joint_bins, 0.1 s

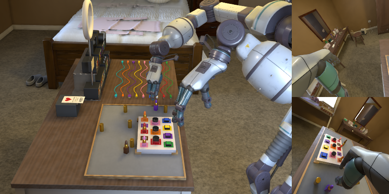R joints 72 87 -70 111 100 -39 -32, 569 -439 120, 0 0 -100, 69 72 0, 15, tips 21 33 153, 23 83 154, 9 54 92. L joints 97 48 -52 109 51 -105 63, 749 258 432, 0 0 -100, -94 -34 0, 119, tips 22 14 152, 30 -130 154, 6 -130 154. Torso joints 486. Camera 1245 1068 962, -34 -82 -46, -93 38 2

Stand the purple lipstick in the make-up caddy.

126 132 127 128 130 132 126 32 128 128 128 128 128 128 128 128 128 128 128 128 128 128 128 128 255 128 128 128 128 128 128 128 128 128 128
